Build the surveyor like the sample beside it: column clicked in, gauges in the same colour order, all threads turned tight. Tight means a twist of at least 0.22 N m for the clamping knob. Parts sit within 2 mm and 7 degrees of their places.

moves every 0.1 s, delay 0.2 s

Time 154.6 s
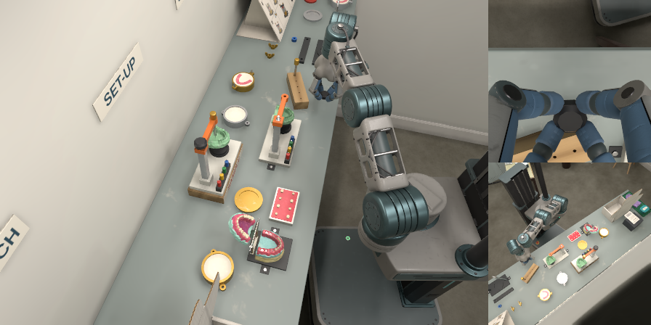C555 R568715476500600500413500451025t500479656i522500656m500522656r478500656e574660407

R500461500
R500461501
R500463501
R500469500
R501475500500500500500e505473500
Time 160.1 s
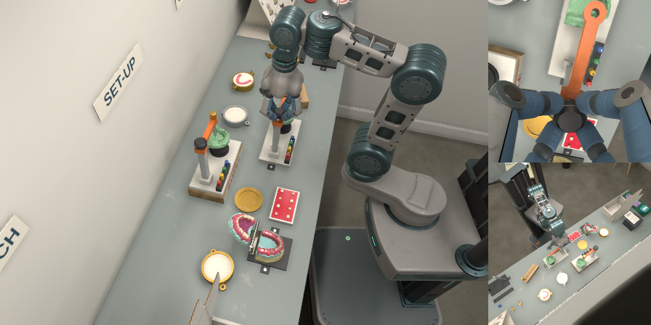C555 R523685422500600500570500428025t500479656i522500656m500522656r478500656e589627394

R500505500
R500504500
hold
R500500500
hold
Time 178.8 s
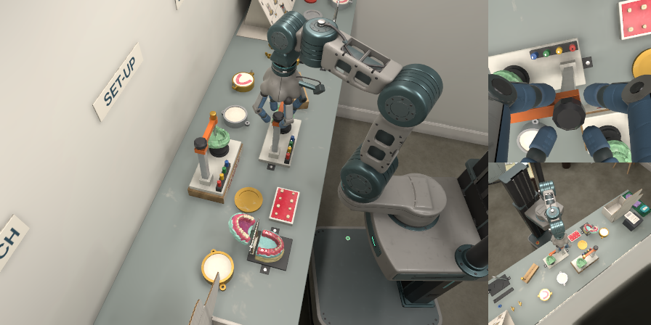C555 R523687422500600500413500450047t500467657i533500657m500533658r467500657e581627381

R500500500501442500500e506500508
R501500500501448500500t500508500i492500500m500491500r508500500
R501500499500466500500t500511500i488500500m500488500r511500500
R500500501500484500500t500508500i491500499m500491499r509500500
Rt500508497i486500494m500486494r513500495
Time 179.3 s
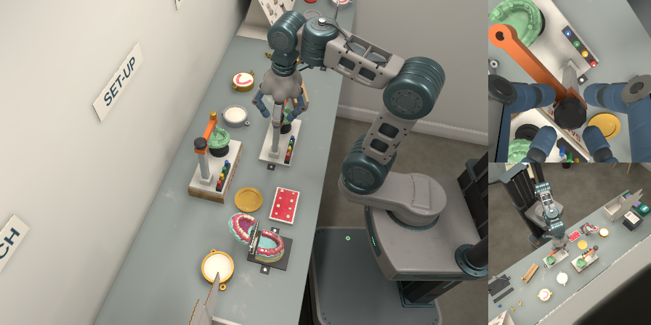C555 R523687422500600500495500400038t500472657i529500658m500529658r471500657e584627385

R500500500500499500500t500517491i474500485m500472484r526500485
R500500500t500525484i461500473m500460472r538500473
Rt500525484i461500473r538500473
R500498500500508500500t500524485i462500473r537500474
R500498500500529500500
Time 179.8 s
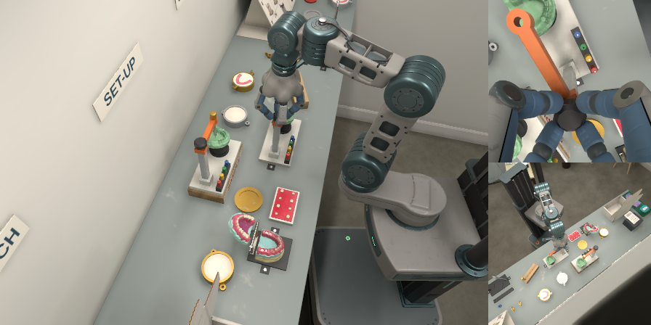C555 R523687422500600500504500400025t500479656i522500656m500522657r478500656e584627385

R500498500501549500500
R500498500501558500500
R500498500500560500500
R500498500500560501500
R500498500500560501500
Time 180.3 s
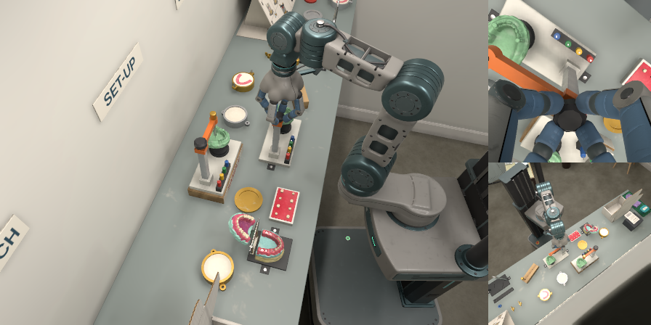C555 R523687422501600500437500422025t500479655i522500656m500522656r478500656e582627381

R500498500500560500500
R500498500500559500500
R500498500500559500500
R500498500500560500500
R500498500500560500500
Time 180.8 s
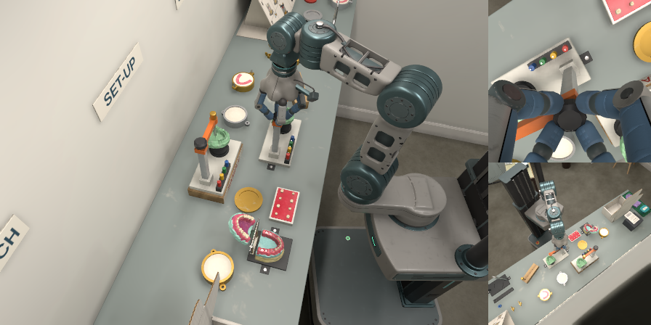C555 R523687422500600500402500521025t500478655i522500656m500522656r478500656e579627377

R500498500500559500500
R500498500500559500500
R500498500500559500500
R500498500500560501500
R500498500500556501500
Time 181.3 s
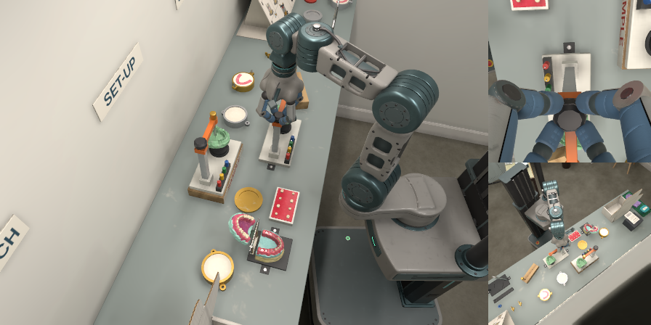C555 R523688422501600500475500597025t500478655i522500656m500522656r478500656e576627374

R500498500499543501500
R500498500499532500500
R500498500500527500500
R500498500500526500500
R500498500500526501500
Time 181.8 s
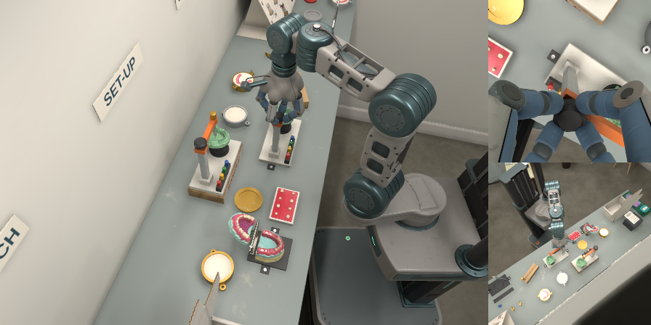C555 R523688422500600500554500584025t500479655i522500656m500522656r478500656e575628372

R500498500500527501500
R500498500500527500500
R500498500499527500500
R500498500500527500500
R500498500500528501500
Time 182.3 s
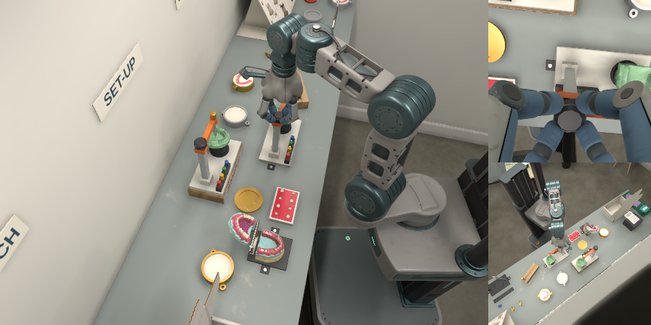C555 R523688422500600500587500549025t500479655i522500656m500522656r478500656e574628372

R500498500500528501500
R500498500500526500500t500523487
R500498500500520500500
R500498500500514500500
R500500500500497500500
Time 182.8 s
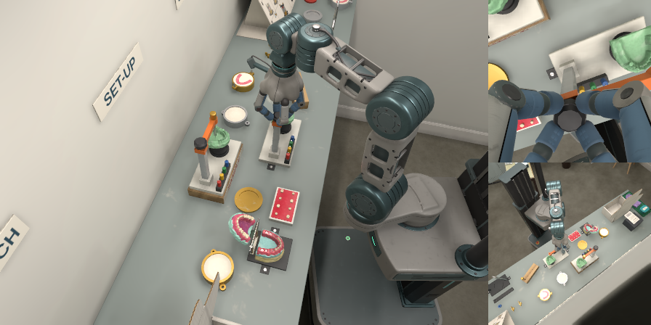C555 R523688422500600500600500506025t500478655i522500656m500522656r478500656e573628371

hold
hold
hold
hold
Rt500516492i474500485m500473484r526500485
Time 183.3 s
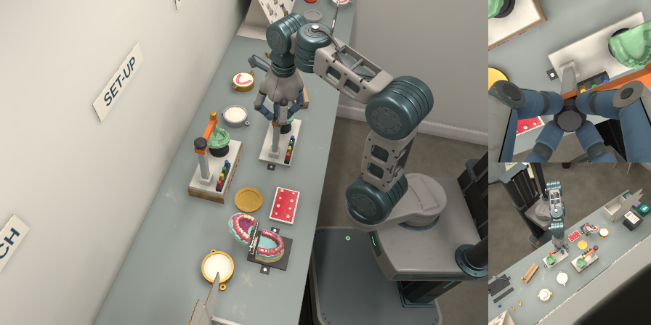C555 R523688422500600500600500507025t500479655i522500656m500522656r478500656e573628371

Rt500504498i493500497m500493497r507500497
Rt500498500i502500500m500502500r498500500
Rt500497500i503500500m500503500r497500500
Rt500494500i507500500m500507500r494500500
Rt500491501i509500500m500508500r492500500
Rt500493502i507500501r493500501
hold
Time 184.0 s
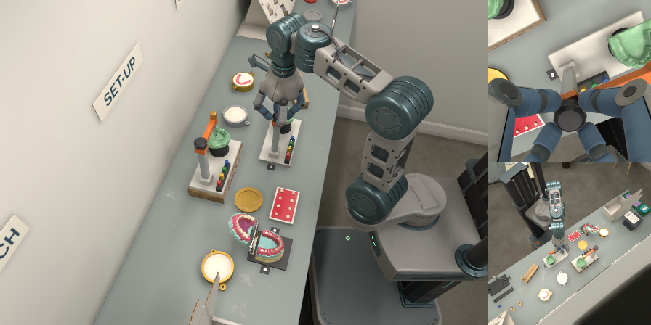C555 R523688422500600500600500507039t500471656i529500657m500529657r471500656e573628371

hold
hold
R500490500
R500481500
R501476502501499501500t500506500i495500500m500496501r505500500
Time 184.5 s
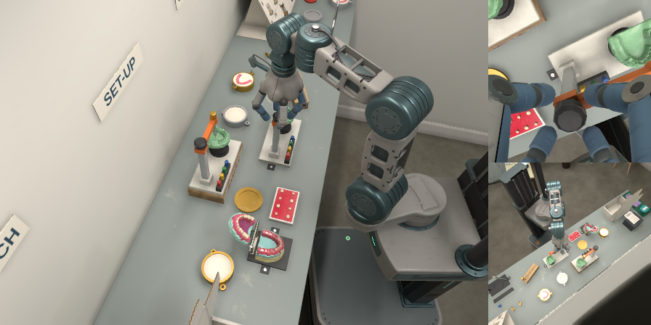C555 R523686422500600500600500506047t500467658i533500657m500533657r467500657e573628371

R502474505503497503500
R503476508504495505500t500506500i495500500m500496500r505500500e509498502
R502485508504494506500t500501500i499500500r501500500e512498502
R501493508505494506500t500507497i491500496m500490496r509500496e515499505
R502495507505494506500t500501500i498500500m500498500r502500500e520500512
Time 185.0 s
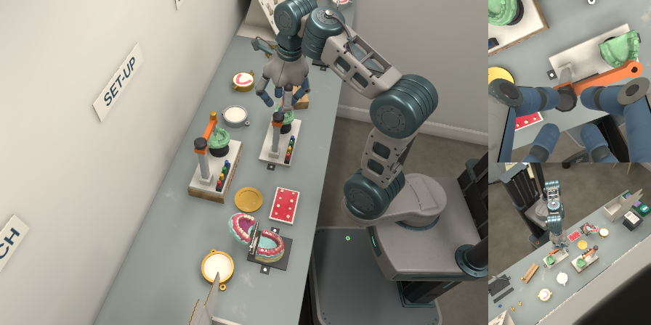C555 R524674425493600505599506513036t500474658i528500657m500529657r472500657e577627372

R503496507505494505500t500506498i491500497m500492497r509500497e527502521
R504496508505494506500t500513494i481500491m500482491r518500491e533503527
R504496508505494506500t500498501i503500502m500501502r498500502e535504527
R505493512508491508500t500493503m500507504r492500504e542506526
R508490523515485513500
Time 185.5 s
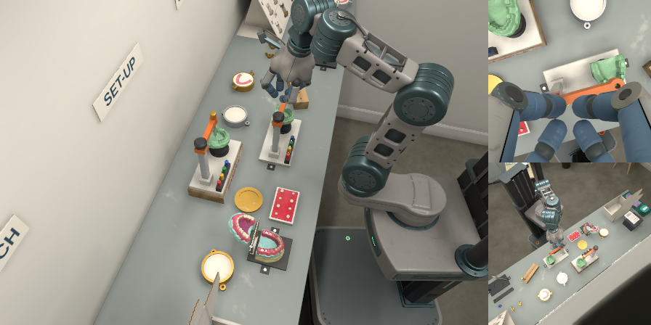C555 R525672429482597514596515525012t500484654i514500652m500515652r486500652e592629383

R513487534520479514500i505500502
R515488542522472507500
R513492547524467497500
R513496552525464488500
R515498556526462481500
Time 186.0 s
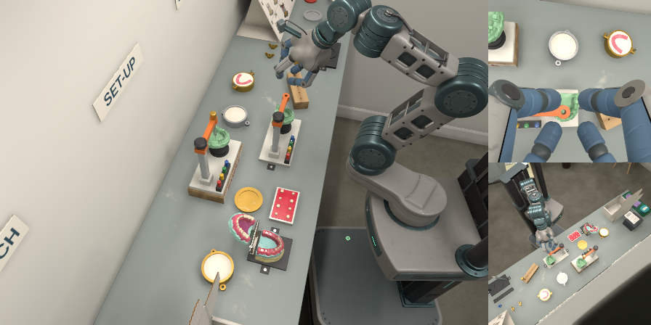C555 R530667449460586533574509567031t500475657i525500658m500525657r475500657e614633391

R516501558526461478500
R515506556524462477500
R514511551523463476500
R512516545518467476500
R510520539509476478500
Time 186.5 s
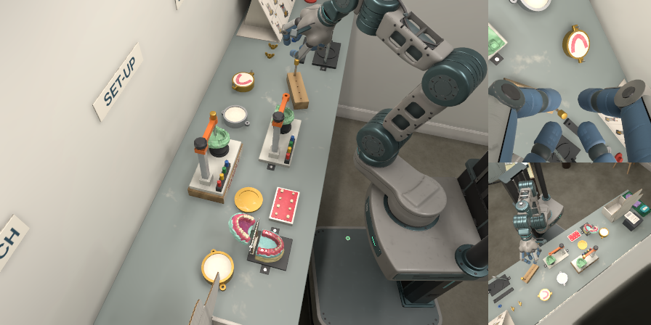C555 R539669479466583544506455589031t500475657i525500658m500525657r475500657e607629396

R509524537501483480500
R507529533497486480500
R506532530495487480500
R505535526494488480500
R505535523493488482500
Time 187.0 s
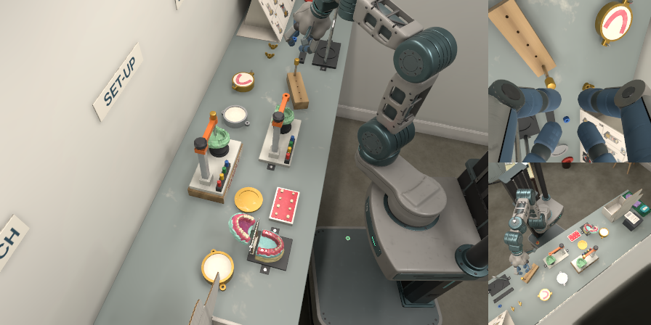C555 R544685499487593535455463581031t500475657i525500658m500525657r475500657e593627414

R504532519494489484500
R503525514495491488500
R500513506
R500503501
hold
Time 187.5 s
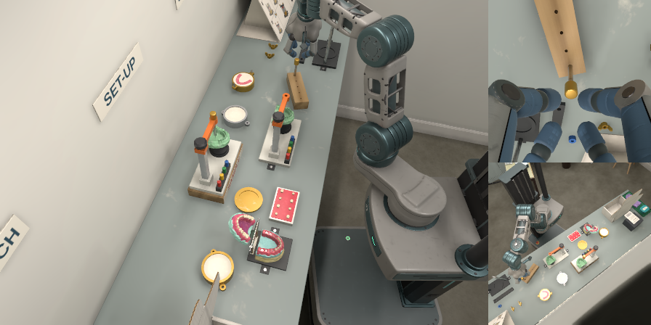C555 R546697506502597525437482576031t500475657i525500658m500525657r475500657e580632429

hold
R499509504500500499500
R499518507
R499522508
R500521506501499500500
